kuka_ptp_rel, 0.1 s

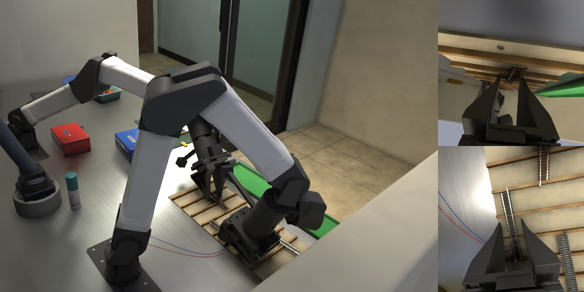R joints -35 14 121 59 72 52, 287 -353 19, -1 39 -92, 100 2 0, 33. L joints 56 60 45 41 63 -33, 350 -232 17, -10 -67 -73, 99 -14 -1, 32. Camera -152 -764 574, 60 63 -49, 75 -66 7

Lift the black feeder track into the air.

R: PTP_REL {A1 0.00, A2 0.10, A3 -0.02, A4 0.00, A5 0.00, A6 0.00}
R: GRIP(27.0)
L: PTP_REL {A1 -0.01, A2 0.00, A3 -0.24, A4 0.09, A5 0.00, A6 0.00}
L: GRIP(24.8)
